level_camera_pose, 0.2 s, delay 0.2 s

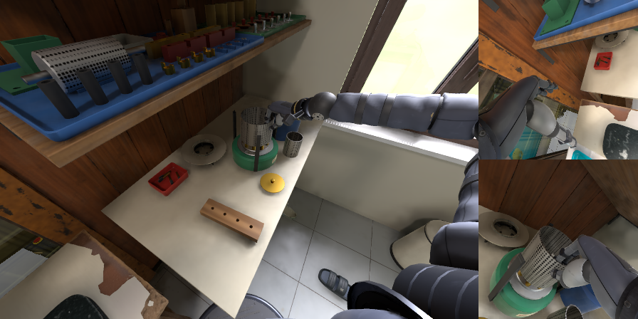R 115 385 553, -21 94 26, -56 -34 76, 0, tips 14 39 124, 24 51 125, 6 53 125, -10 42 56, -22 42 51. L -446 161 69, 0 100 0, 23 0 -97, 96, tips 15 12 123, 21 -106 124, 4 -106 125, -13 -107 122, -28 -104 102. Base. Head -13 46. Camera 592, 0 72 70, 100 0 0
R529596388479594526444466576000t500500500i500500500m500500500r500500500l500500500 L388540267500600500523500403096t500500500i500500500m500500500r500500500l500500500 B500500500 E500500

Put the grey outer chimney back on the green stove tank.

R529605388479594527444466575001t504519493i498491496m499492495l501499501 E501500
